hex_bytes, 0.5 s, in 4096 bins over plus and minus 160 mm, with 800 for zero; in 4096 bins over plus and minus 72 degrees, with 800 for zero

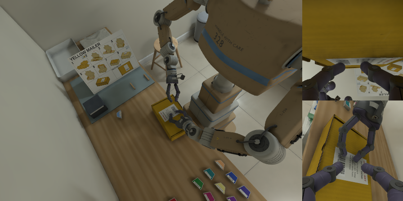R 42 815 439, 2 49 -87, -66 -65 -38, 28, tips 0 -23 146, 0 22 147. L 43 861 367, -39 58 72, -88 -2 -47, 24, tips 0 21 146, 0 -20 146. Base. Camera 950, -10 88 47, 99 11 0

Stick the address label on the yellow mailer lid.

7308824F6800800800C5E8008008008008008006B581596F800800800CF8800800800800800800800800800
